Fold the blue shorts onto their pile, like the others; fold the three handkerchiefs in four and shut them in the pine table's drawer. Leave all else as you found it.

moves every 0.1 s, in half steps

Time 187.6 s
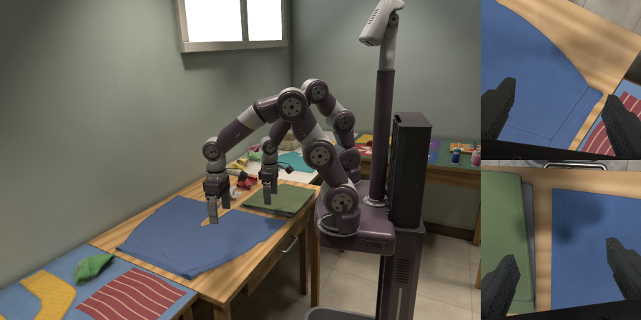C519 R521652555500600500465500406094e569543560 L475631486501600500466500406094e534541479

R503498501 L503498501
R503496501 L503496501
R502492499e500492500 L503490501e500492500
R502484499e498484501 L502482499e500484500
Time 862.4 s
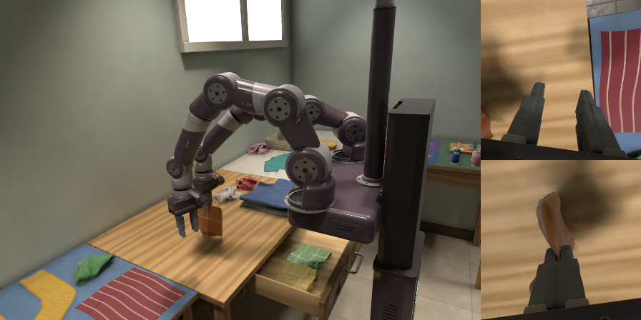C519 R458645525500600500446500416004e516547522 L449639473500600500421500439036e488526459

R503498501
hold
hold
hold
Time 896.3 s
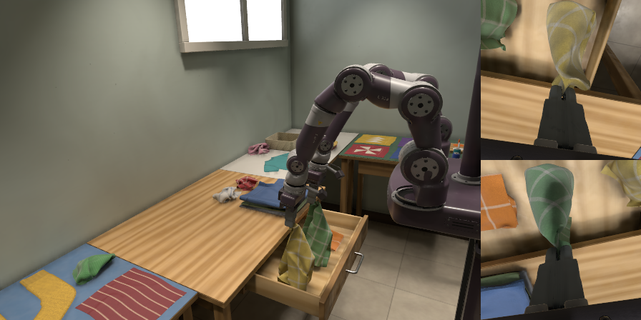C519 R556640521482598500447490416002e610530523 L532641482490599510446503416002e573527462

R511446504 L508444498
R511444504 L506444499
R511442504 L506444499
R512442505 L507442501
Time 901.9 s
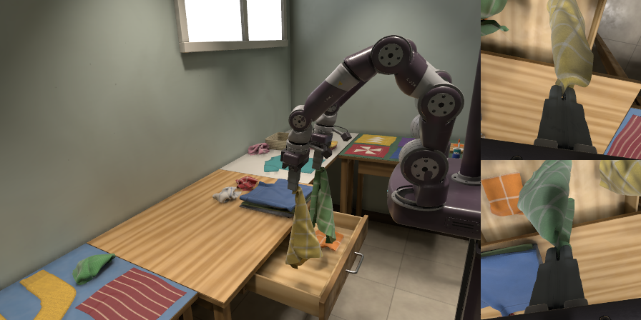C519 R562608524483598500447490416002e629512524 L534609481490599510446503416002e592510454

hold
hold
hold
R502494499 L503492501
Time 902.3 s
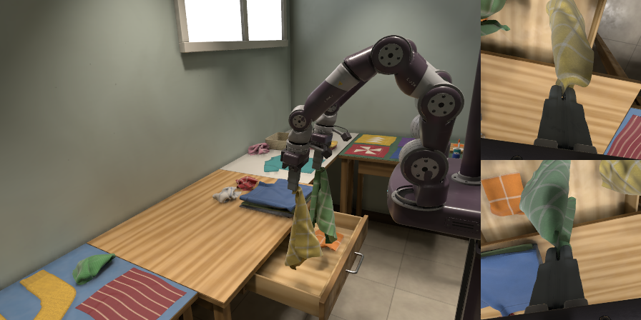C519 R562608524483598500447490416002e629512524 L534609481490599510446503416002e592510454

R502482499e500482500 L503480501e498482501
R504466500e500466500 L504466500e496466502
R504454500e502456499 L504454500e500458500
R504448500e504456500 L504448498e504458498
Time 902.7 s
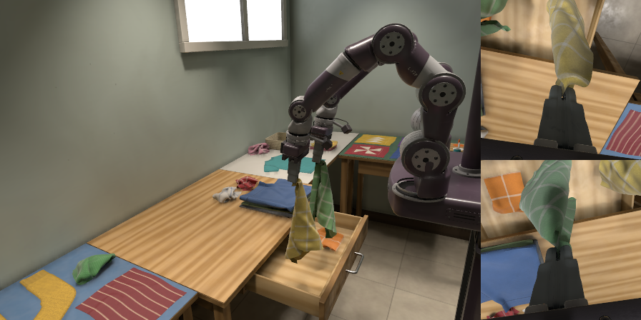C519 R562600523483598500447490416002e630506524 L534601481490599510446503416002e592504454

R502448499e503456501 L502448499e502458499
R502456499e500458500 L503456501e498458501
R502458499e500458500 L503458501e498458501
R503456501e500458500 L503456501e500458500
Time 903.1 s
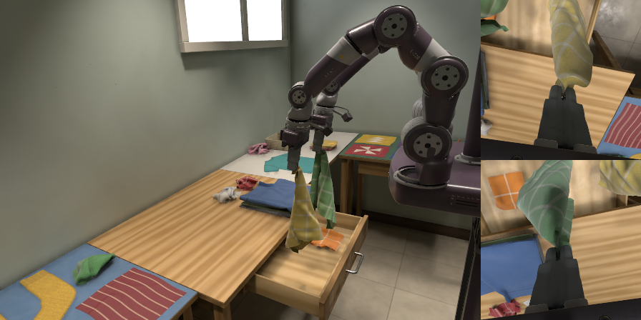C519 R561590523483598500447490416002e630497524 L534591481490599510446503416002e592494454

R503456501e500458500 L502454499e500460500
R503458501e500460500 L502458499e498460501
R503462501e497460499 L503462501e496462502
R502470499e495462498 L503470501e493464504
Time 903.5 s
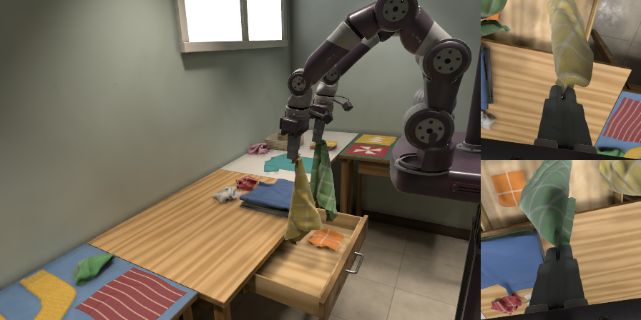C519 R561582523483598500447490416002e630488524 L534582481490599510446503416002e592485454

R502484499e496478500 Le494478501
hold
L504498500
hold
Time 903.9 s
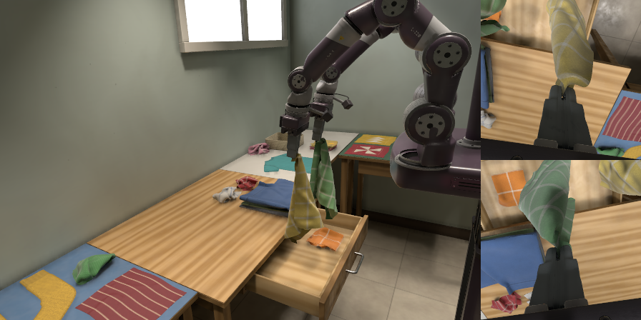C519 R561581523483598500447490416002e629485524 L534582481490599510446503416002e591483454

R504498500
R504498500
hold
B500499500
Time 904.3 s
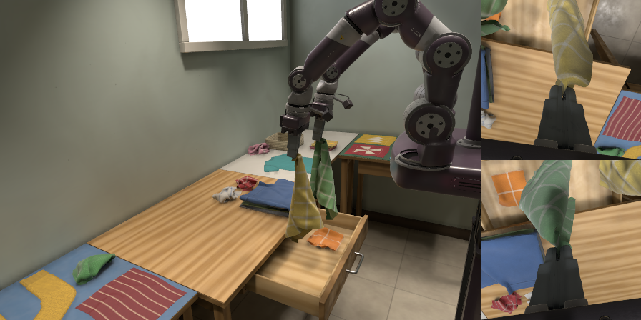C519 R562581523483598500447490416002e629485524 L534581481490599510446503416002e592483454

B500494500
B501488500
B502481500
L505496506 B502475499
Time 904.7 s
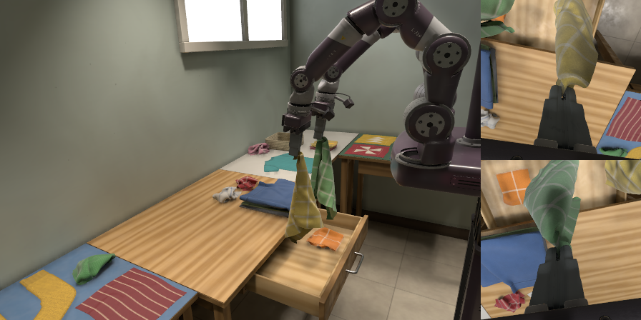C519 R564581528483599500447491416002e632485529 L537582486490599510446503416002e594483459

B502468499
B502463499
B503458500
B504452499
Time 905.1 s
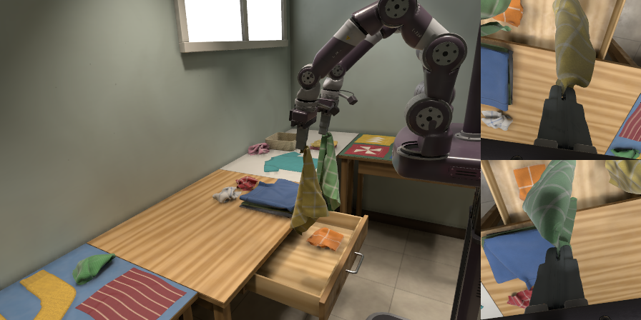C519 R573581544483598500447491416002e639485543 L545581501490599510446503416002e601483473

B504447499
B504443499
B504440499
B505436499
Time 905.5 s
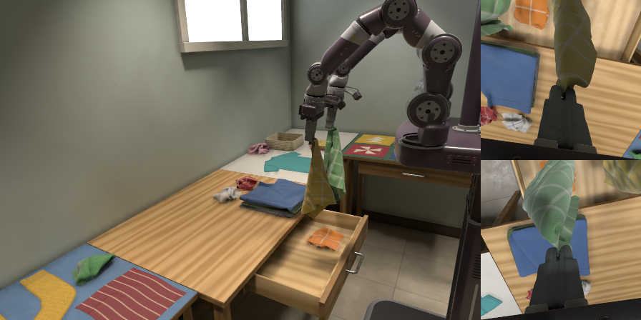C519 R585581567483598500447490416002e651485565 L557581525490599510446503416002e613483495

B505433499
B505431499
B505429499
B505428498
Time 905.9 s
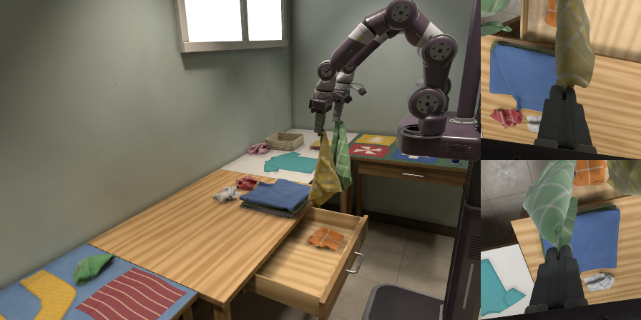C519 R600581594483598500447490416002e665485591 L572581552490599510446503416002e627483522

B505428498
B505428499
B505428499
B505429499
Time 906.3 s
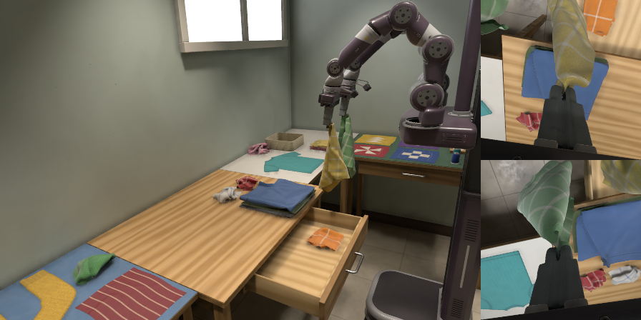C519 R615581623483598500446490416002e681485619 L587581580490599510445503416002e642483550

B505431499
B505434499
B504437499
B504440499
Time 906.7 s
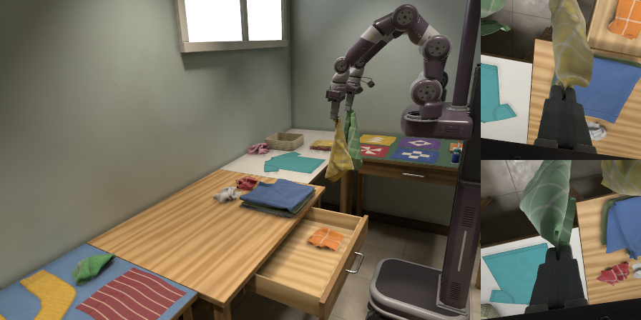C519 R629581648483598500446490416002e695485645 L601581606490599510445503416002e657483576

B504444499
B504449499
B503454499
B503459499
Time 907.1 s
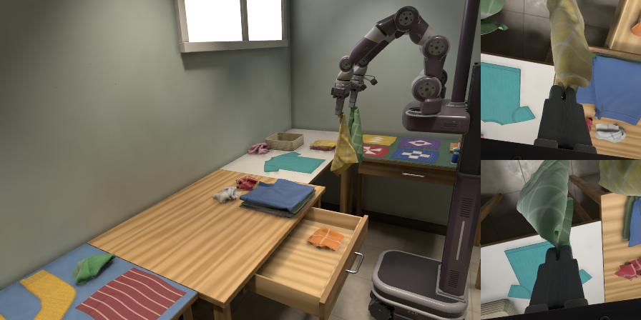C519 R640581668483598500446490417002e707485665 L612581626490599510445503417002e668483596

B503464499
B502470499
B502476500
B501482500
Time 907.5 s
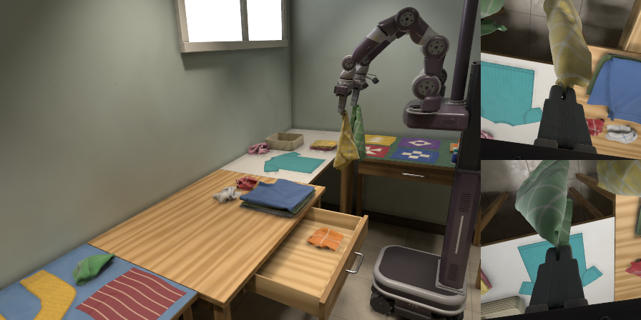C519 R646581679482598500446490417002e713485677 L618581637490599510445503417002e674483608

B501489500
B501495500
B503499500
B509500500
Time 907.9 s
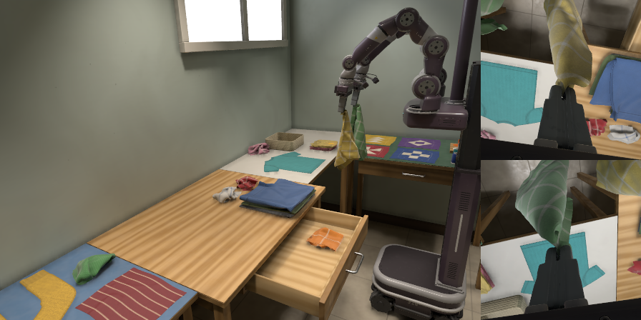C519 R647581681482598500446490417002e714485680 L619581638490599510445503417002e675483611

B516500500
B523500500
L497500508499500498500 B531500500
B537500500
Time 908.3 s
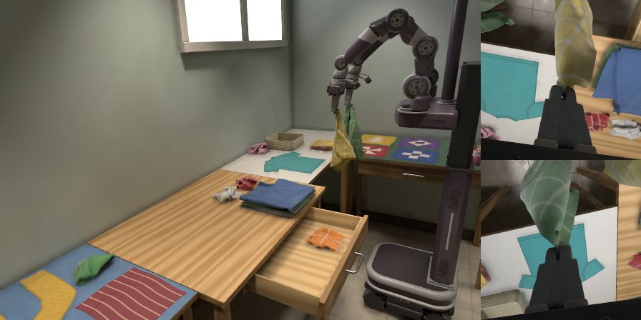C519 R638581687482598500446490417002e706485685 L609581645490599510445503417002e667483616

B543500500
L498500501 B548500500
B553500500
B557499500
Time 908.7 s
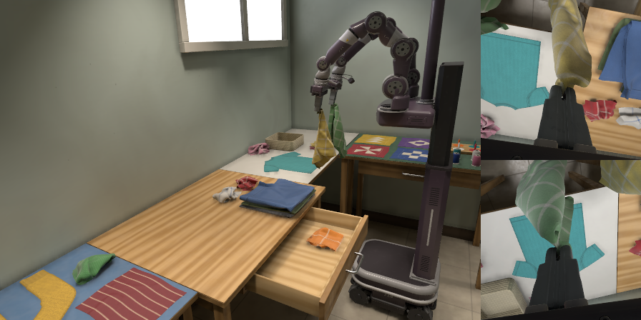C519 R619581699482598500446490417002e689485697 L591581657491599510445504417002e650483628

B560499500
B563499500
B565500500
B567500500
